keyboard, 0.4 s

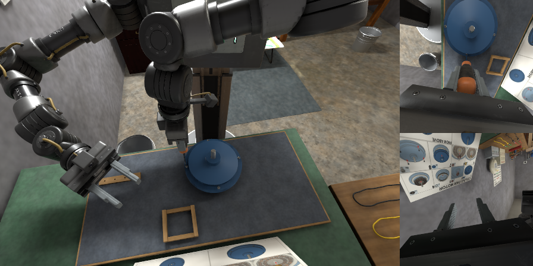R -169 397 143, 86 6 -51, 51 0 86, 46. L -68 456 300, -1 100 1, 8 1 -100, 29. Base. Camera 672, -3 81 58, 100 4 0

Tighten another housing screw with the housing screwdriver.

L> d1 f5 e18 x29
